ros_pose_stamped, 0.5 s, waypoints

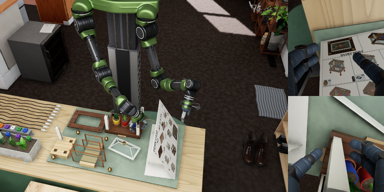R 515 260 931, 0 2 -100, 37 -93 -2, 47, tips 0 -33 146, 12 32 147, -12 32 147. L 436 560 1038, 0 0 -100, 97 -24 0, 59, tips 0 39 145, 12 -38 147, -12 -38 147. Base. Camera 1598 513 2301, -71 -14 -69, -21 98 1
right_pose: {position: {x: 0.5146, y: 0.2597, z: 0.9310}, orientation: {x: -0.982, y: -0.187, z: -0.001, w: 0.008}}
right_gripper: {position: 0.0474}
right_thumb: {thumb_x: 0.0000, thumb_y: -0.0327, thumb_z: 0.1459}
right_index: {index_x: 0.0115, index_y: 0.0318, index_z: 0.1466}
right_middle: {middle_x: -0.0115, middle_y: 0.0319, middle_z: 0.1465}
left_pose: {position: {x: 0.4362, y: 0.5596, z: 1.0381}, orientation: {x: -0.788, y: -0.616, z: 0.000, w: 0.000}}
left_gripper: {position: 0.0594}
left_thumb: {thumb_x: 0.0000, thumb_y: 0.0386, thumb_z: 0.1454}
left_index: {index_x: 0.0115, index_y: -0.0379, index_z: 0.1468}
left_middle: {middle_x: -0.0115, middle_y: -0.0379, middle_z: 0.1469}
base: {forward: 0.0000, left: 0.0000, turn_left: 0.000}

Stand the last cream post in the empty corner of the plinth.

right_pose: {position: {x: 0.5274, y: 0.2492, z: 1.0086}, orientation: {x: -0.983, y: -0.185, z: 0.001, w: 0.010}}
right_gripper: {position: 0.0367}
right_thumb: {thumb_x: 0.0000, thumb_y: -0.0273, thumb_z: 0.1459}
right_index: {index_x: 0.0115, index_y: 0.0274, index_z: 0.1466}
right_middle: {middle_x: -0.0115, middle_y: 0.0275, middle_z: 0.1465}
left_pose: {position: {x: 0.4355, y: 0.5588, z: 1.0387}, orientation: {x: -0.788, y: -0.616, z: -0.001, w: 0.000}}
left_gripper: {position: 0.0599}
left_thumb: {thumb_x: 0.0000, thumb_y: 0.0380, thumb_z: 0.1454}
left_index: {index_x: 0.0115, index_y: -0.0374, index_z: 0.1469}
left_middle: {middle_x: -0.0115, middle_y: -0.0378, middle_z: 0.1469}
base: {forward: -0.0004, left: 0.0004, turn_left: 0.000}
